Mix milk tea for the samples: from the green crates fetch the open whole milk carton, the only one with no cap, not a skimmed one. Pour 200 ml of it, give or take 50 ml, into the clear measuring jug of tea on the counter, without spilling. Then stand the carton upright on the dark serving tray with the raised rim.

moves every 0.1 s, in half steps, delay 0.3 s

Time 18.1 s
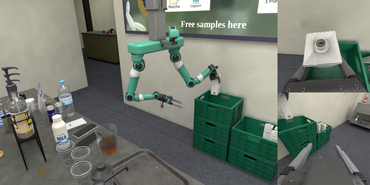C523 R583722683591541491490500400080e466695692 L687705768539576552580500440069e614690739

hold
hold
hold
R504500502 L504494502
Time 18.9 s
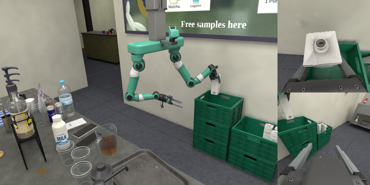C523 R583722683591540491491500400080e466695692 L688704768539576552580500440069e614690739

hold
R503494499 L501490498
R503486499e500486500 L501480498e498486499
R503472499e500472500 L501468498e498472499
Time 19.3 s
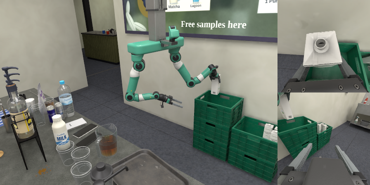C523 R583722683591541491491500400080e466695692 L688704769539576552580500440069e614689739

R502458501e500456500 L503454499e498456499
R502446501e500448500 L502442501e500448500
R502434501e500444500 L502430501e504442500
R502432501e500442500 L502426501e504440500
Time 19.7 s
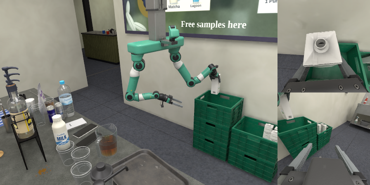C523 R583720683591540491491500400080e466692692 L688702768539576552580500440069e614686739

R502434501e500442500 L502430501e503440499
R502440501e500442500 L500434500e501440498
R502440501e500442500 L500436500e500442500
R502440501e500442500 L501434498e501442498
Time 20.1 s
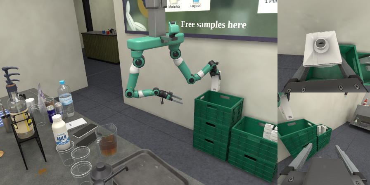C523 R583710683591540491491500400080e466683692 L688692769539576552580500440069e615677739

R502442501e500442500 L503436499e500442500
R502440501e500442500 L503436499e501442498
R502442501e500442500 L500438500e498442499
R502444501e500442500 L500440500e498442499
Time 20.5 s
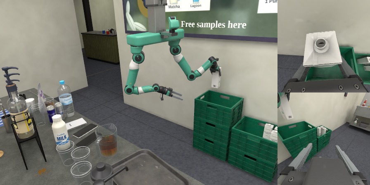C523 R583701683591541491491500400080e466674692 L688683769539576552580500440069e615669739

R502442501e500442500 L500438500e498442499
R502442501e500442500 L503436499e500442500
R502442501e500442500 L503438499e498442499
R500444500e500442500 L503438499e498442499
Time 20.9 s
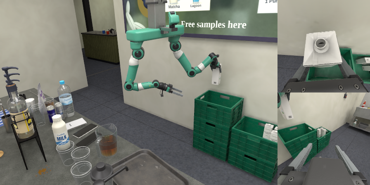C523 R583692683591541491491500400080e466665692 L688674768539576552580500440069e615660739

R500442500e500442500 L500438500e498442499
R500444500e500442500 L500438500e498442499
R502440501e500442500 L500436500e500442500
R502442501e500442500 L502438501e498442499
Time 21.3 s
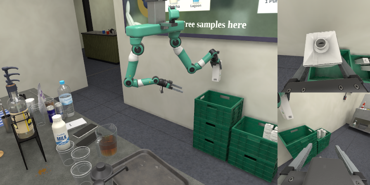C523 R583683683591540491491500400080e466657692 L688666768539576552580500440069e615651739

R502442501e500442500 L502436501e500442500
R502446501e500442500 L502440501e498442499
R502452501e500442500 L501448498e494444499
R503464499e502452501 L501460498e494454499
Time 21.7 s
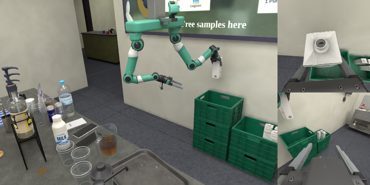C523 R583675683591541491491500400080e466648692 L688657768539576552580500440069e615642739

R502478501e500468500 L501474498
hold
R502494501
hold
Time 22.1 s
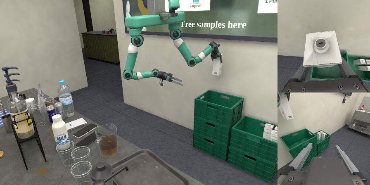C523 R583668683591541491491500400080e466640692 L688650768539576552580500440069e614635739

hold
hold
B501499498
B504494490
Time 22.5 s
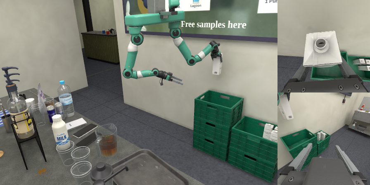C523 R583667683591541491491500400080e466639692 L688649768539576552580500440069e614634739

B509485477
B514476463
B518467451
B518459440
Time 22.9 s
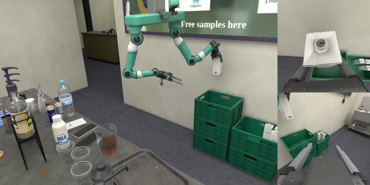C523 R582667681591540490489500401080e464639691 L688649765540576552579500439069e613634734

B519452431
B521448425
B524447422
L501494498501502498500 B527448421
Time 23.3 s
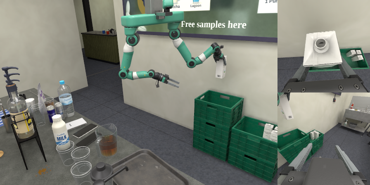C523 R567667661588540476474500403080e451639689 L685649728547576545569500428069e605634707

B528450423
B527453427
B524457434
B521463444
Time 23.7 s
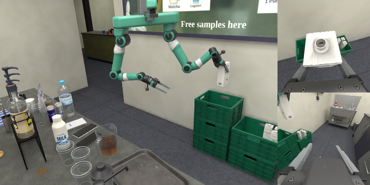C523 R540667636581540457453500412080e433639688 L669649674556576534551500414069e587634671

B517471456
B512480468
B507489481
B504496491
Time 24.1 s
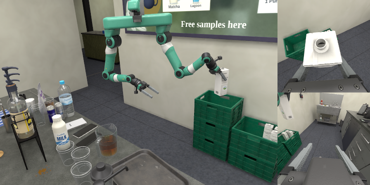C523 R514667619572541443438500421080e420639690 L648649633562576523534500406069e569634647

B507497489
B515495478
B525490463
B534486450
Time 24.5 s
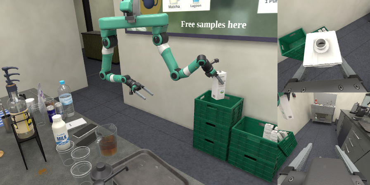C523 R507667615569540440434500425080e417639690 L642649623563575519529500404069e564634641

B540481439
B543476430
B545472425
B548472421
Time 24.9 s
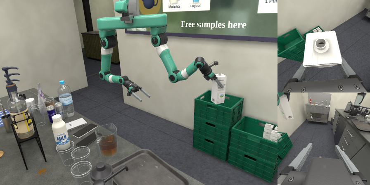C523 R495667603561540432426500433080e414639688 L630649595565575512518500402069e553634619

B550474420
B550477422
B548479426
B544481433
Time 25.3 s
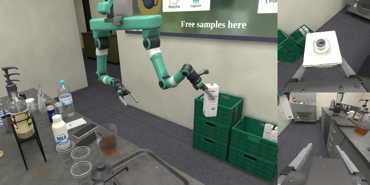C523 R467667585545541421413500450080e406639686 L597649549566575498496500400069e527634588

B538484441
B531487452
B523490465
L504494502 B514494478
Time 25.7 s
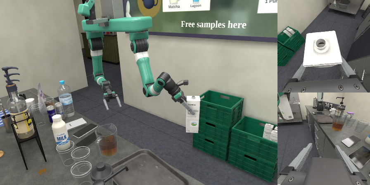C523 R439667572528540413405500469080e400639683 L558649510564575484476500403069e499634564

hold
hold
hold
hold
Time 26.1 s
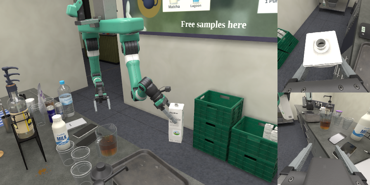C523 R425667569520540411402499478080e398639683 L538649495562576478467500406069e488634557

hold
hold
hold
L494494499500504500500
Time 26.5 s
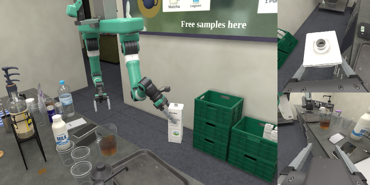C523 R426667569520540411402500478080e398639683 L539649496562575479467500406069e489634557

L486494498500508500500
L469494495500514500500
L453494492498522499500
L434494490499532497500
